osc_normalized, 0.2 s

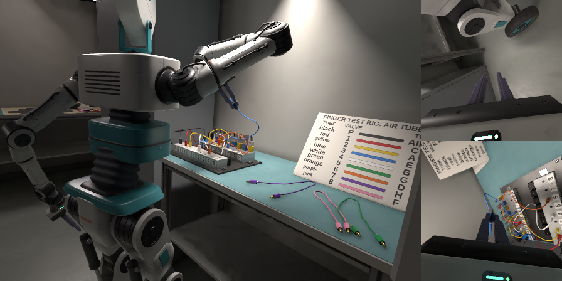R 441 -212 1133, 66 -26 -70, -36 71 -60, 13. L 63 372 513, 49 -19 -85, -77 36 -52, 30. Base. Camera -566 -693 1207, 84 49 -21, 52 -86 5

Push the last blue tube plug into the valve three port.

[0.042, 0.291, 0.046, 0.056, -0.080, -0.150, 1.00, 0.000, 0.000, 0.000, 0.000, 0.000, 0.000, 0.54, 0.000, 0.000, 0.000]
